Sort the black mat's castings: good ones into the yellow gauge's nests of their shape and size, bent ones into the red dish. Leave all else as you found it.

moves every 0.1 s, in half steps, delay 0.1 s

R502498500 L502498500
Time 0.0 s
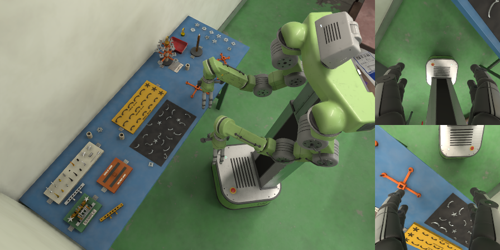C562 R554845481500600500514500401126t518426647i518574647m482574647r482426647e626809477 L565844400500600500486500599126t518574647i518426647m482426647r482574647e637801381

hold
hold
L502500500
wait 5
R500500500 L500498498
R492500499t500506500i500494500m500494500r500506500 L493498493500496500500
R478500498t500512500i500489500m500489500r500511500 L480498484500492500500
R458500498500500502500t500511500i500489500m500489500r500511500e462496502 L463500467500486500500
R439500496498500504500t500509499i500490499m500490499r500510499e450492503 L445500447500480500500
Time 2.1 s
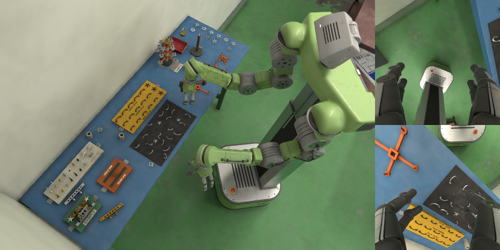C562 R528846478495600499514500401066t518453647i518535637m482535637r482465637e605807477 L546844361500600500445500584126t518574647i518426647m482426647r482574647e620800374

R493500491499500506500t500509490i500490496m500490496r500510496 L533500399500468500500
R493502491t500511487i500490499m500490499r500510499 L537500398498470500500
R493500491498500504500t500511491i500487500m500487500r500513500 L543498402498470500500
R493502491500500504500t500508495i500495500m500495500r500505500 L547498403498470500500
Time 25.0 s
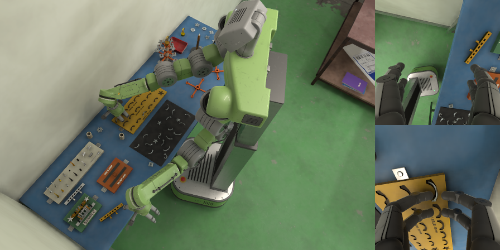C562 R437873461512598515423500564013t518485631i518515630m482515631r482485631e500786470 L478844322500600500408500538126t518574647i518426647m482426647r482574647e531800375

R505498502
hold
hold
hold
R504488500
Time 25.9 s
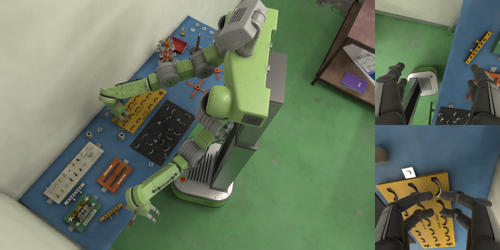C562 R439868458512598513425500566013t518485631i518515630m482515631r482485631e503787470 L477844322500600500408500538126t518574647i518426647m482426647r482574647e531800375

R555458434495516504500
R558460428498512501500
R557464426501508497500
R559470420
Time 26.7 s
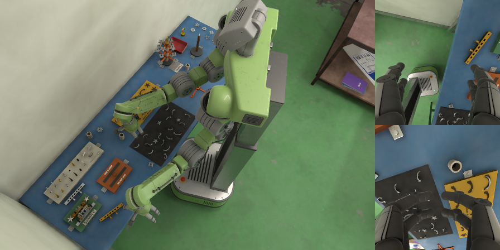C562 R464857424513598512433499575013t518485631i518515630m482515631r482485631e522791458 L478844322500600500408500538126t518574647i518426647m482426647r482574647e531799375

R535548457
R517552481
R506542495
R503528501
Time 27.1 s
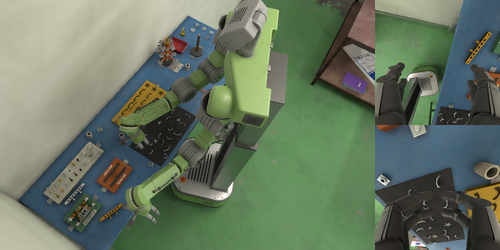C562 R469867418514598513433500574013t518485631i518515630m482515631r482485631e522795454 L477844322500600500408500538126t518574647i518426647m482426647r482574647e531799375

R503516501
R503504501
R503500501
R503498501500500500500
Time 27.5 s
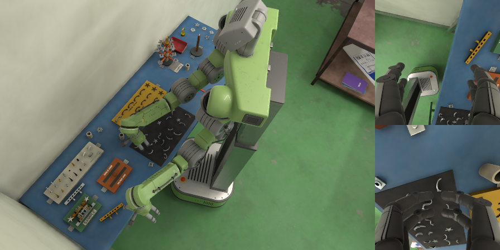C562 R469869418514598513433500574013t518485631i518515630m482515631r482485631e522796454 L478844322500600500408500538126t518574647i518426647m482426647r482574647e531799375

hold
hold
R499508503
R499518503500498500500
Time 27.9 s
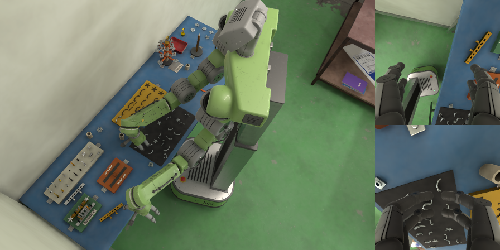C562 R469870418514598513433500574013t518485631i518515630m482515631r482485631e522795454 L478844322500600500408500538126t518574647i518426647m482426647r482574647e531799375

R499524503
R501522502
R501516502
R503512501t500503500i500497501m500497500r500503500
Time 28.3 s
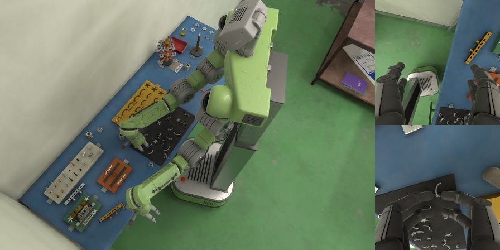C562 R468874418514598513433500574013t518485631i518515630m482515631r482485631e521796453 L478844322500600500408500538126t518574647i518426647m482426647r482574647e531799375

Rt500505500i500495501m500495500r500505500
Rt500505500i500495500m500495500r500505500
Rt500504500i500494500m500495500r500505500
Rt500504500i500494500m500495500r500505500
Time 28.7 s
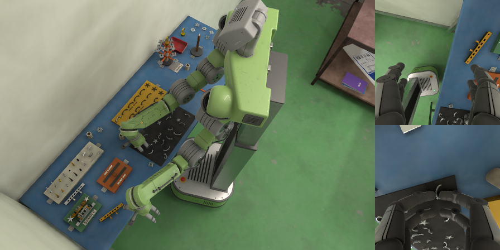C562 R468875418514598513433500574003t519490631i518510631m482510631r482490631e521797453 L478844322500600500408500538126t518574647i518426647m482426647r482574647e531799375

Rt500504500i500495500m500495500r500505500
Rt500500499i500499499m500499499r500501499
Rt500502497i500495496m500495497r500505497
Rt500505496i500491493m500492494r500508494
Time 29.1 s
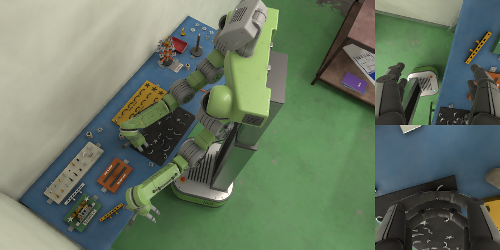C562 R468875418514598513433500574000t519493630i518506631m482507631r482493631e521797453 L478844322500600500408500538126t518574647i518426647m482426647r482574647e531799375

R504492503t500506496i500489493m500490494r500510494
R504484503t500505497i500491494m500492495r500508495
R502474504500510500500t500503499i500494497m500495498r500505498
R501466506500522500500
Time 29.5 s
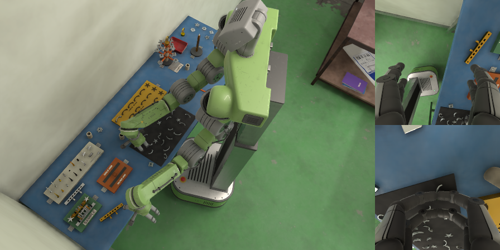C562 R468872418515598513434500575000t519493630i518506631m482506630r482494630e521796454 L478844322500600500408500538126t518574647i518426647m482426647r482574647e531799375

R499464512500544500500
R499470516500566500500i500494496m500495497
R496482520500586500500
R493490521500596500500t500503498i500493496r500506497
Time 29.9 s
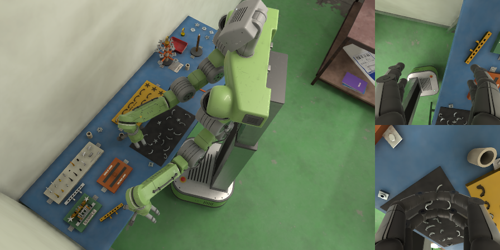C562 R468867420518598505472500596000t519493630i518506631m482506630r482494630e522797458 L478844322500600500408500538126t518574647i518426647m482426647r482574647e531799375

R491496522500600500500t500504497i500492495m500493496r500507496
R489498523500602500500t500505497i500491494m500492495r500508495
R486500522500602500500t500506496i500490493m500491494r500509494
R483498524500602500500i500488492m500490494r500510494
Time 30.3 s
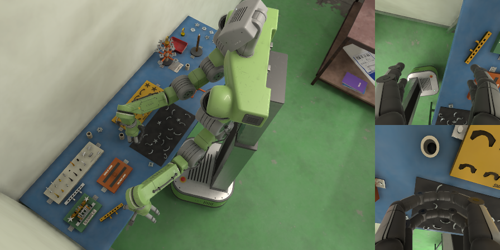C562 R465866424517598492542500591000t519493630i518506631m482506630r482494630e523803464 L478844322500600500408500538126t518574647i518426647m482426647r482574647e531799375

R479498526500604500500t500507495i500487491m500489493r500511493
R480500527499602498500
R477500527500602500500
R476504529500602500500
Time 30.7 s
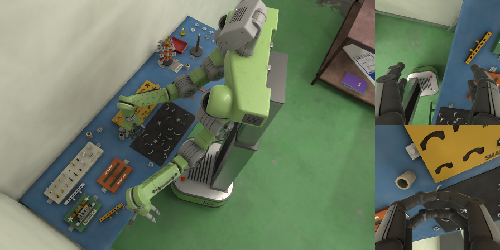C562 R460866429508598483592500540000t519493630i518506631m482506630r482494630e526809470 L478844322500600500408500538126t518574647i518426647m482426647r482574647e531799375

R475506530500596500500
R478512533500588500500
R482510527500574500500
R486512522500558500500
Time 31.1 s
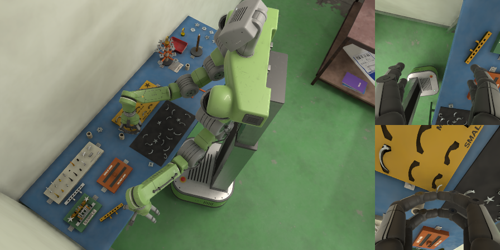C562 R454868435496598481598500479000t519493630i518506631m482506630r482494630e529813473 L478844322500600500408500538126t518574647i518426647m482426647r482574647e531799375

R492508515501540502500
R496506511501524502500t500506496i500489492m500490494r500509494
Rt500503498i500492495m500494497r500506497
Rt500502499i500494496m500495498r500505498
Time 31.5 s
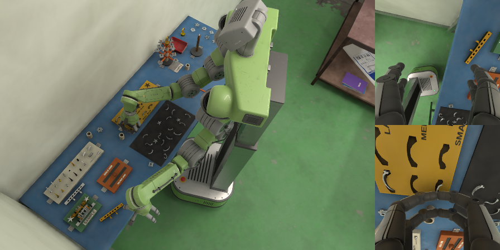C562 R453870437492598483591500460000t519493630i518506631m482506630r482494630e530814474 L478844322500600500408500538126t518574647i518426647m482426647r482574647e531799375

R503500501500500500500
Rm500495497r500505497
hold
R501502502
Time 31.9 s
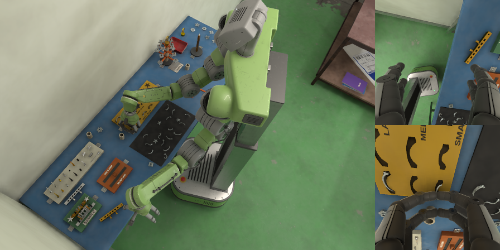C562 R453870437492598483591500459000t519493630i518506631m482506630r482494630e530814474 L478844322500600500408500538126t518574647i518426647m482426647r482574647e531799375

R501508502
R501512502
R503514501
R503510501
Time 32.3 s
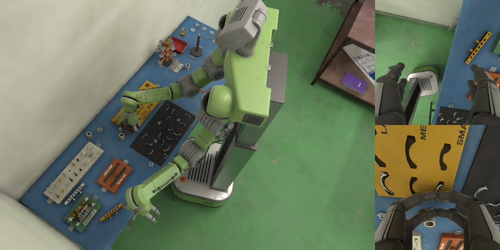C562 R453872437492598483591500459000t519493630i518506631m482506630r482494630e530814474 L478844322500600500408500538126t518574647i518426647m482426647r482574647e531799375

R503506501t500502499i500496497m500497498r500503498
Rt500501499i500498499m500499499r500501499
Rt500499500i500501500m500501500r500499500
Rt500498500m500501500r500499500
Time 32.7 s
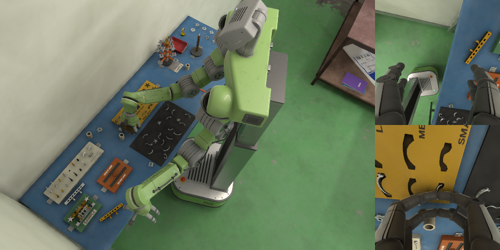C562 R453873437492598483591500460000t519493630i518506631m482507630r482493630e530814474 L478844322500600500408500538126t518574647i518426647m482426647r482574647e531799375

Rt500497500i500503500m500502500r500498500
Rt500495500i500506500m500505500r500495500
Rt500494500i500508500m500507500r500493500
hold
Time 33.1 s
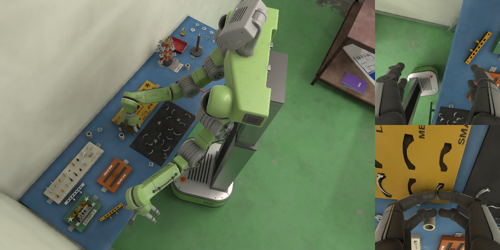C562 R453873437492598483591500460008t519487630i518511631m482511630r482489630e530814474 L478844322500600500408500538126t518574647i518426647m482426647r482574647e531799375

hold
hold
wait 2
R501494502
R503488501500502500500
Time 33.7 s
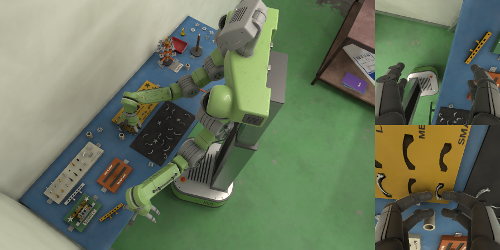C562 R453873437492598483591500460014t519485630i518515631m482515631r482485631e530814474 L478844322500600500408500538126t518574647i518426647m482426647r482574647e531799375

R508478498500506500500
R518474491500514500500
R533474486500528500500
R548480479500542500500
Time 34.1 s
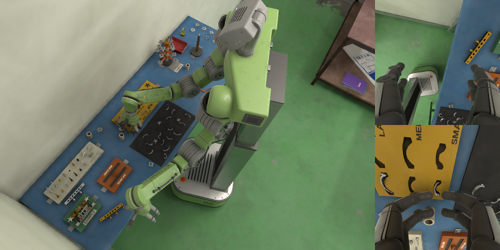C562 R455869436491598484588500453014t519485630i518515631m482515631r482485631e533815474 L477844322500600500408500538126t518574647i518426647m482426647r482574647e531799375

R558490477500552500500
R559500476498554501500
R552506479500546500500
R541508485499536498500
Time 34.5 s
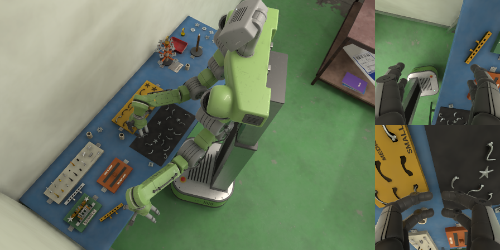C562 R466868431485598487566501425014t519485630i518515631m482515631r482485631e543819474 L478844322500600500408500538126t518574647i518426647m482426647r482574647e531799375

R526506490499524498500
R517504494500514500500
R508500498500506500500
hold
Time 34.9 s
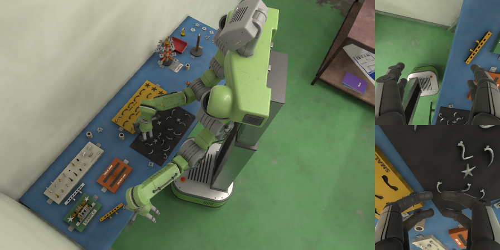C562 R470869429484598490554501416014t519485630i518515631m482515631r482485631e546820474 L477844322500600500408500538126t518574647i518426647m482426647r482574647e531799375

hold
R503500501
hold
R501508502500502500500
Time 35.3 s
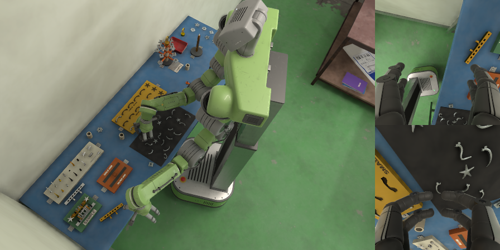C562 R470869429484598490554500416014t519485630i518515631m482515631r482485631e546820474 L478844322500600500408500538126t518574647i518426647m482426647r482574647e531799375

R501516502500504500500
R501522502
R501524502
R503518501
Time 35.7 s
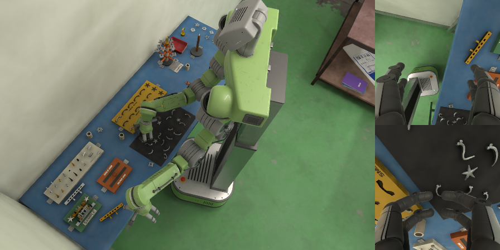C562 R470873429484598490552500415014t519485630i518515631m482515631r482485631e546821474 L478844322500600500408500538126t518574647i518426647m482426647r482574647e531799375

R503510501
R503504501
hold
hold
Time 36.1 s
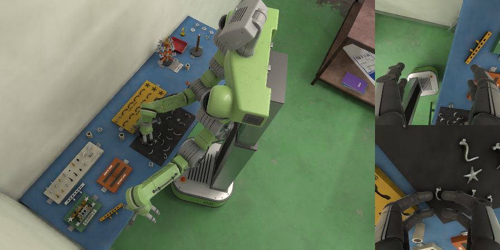C562 R470875429484598490552500415014t519485630i518515631m482515631r482485631e546821474 L478844322500600500408500538126t518574647i518426647m482426647r482574647e531799375

Rt500503500i500497499m500497500r500503500
Rt500506500i500494499m500495500r500505500
Rm500495500r500505500
Rt500504500i500495500m500495500r500505500
Rt500503500i500495500m500495500r500505500
